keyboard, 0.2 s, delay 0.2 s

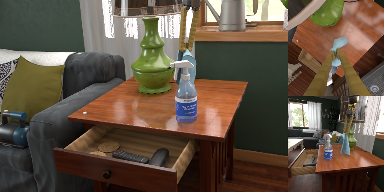R 177 276 1448, -16 99 -2, 94 16 31, 4. Camera 1188, -2 33 94, 100 7 0

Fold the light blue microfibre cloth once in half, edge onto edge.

> a10 f4 s1 k1 e8 j2 x4
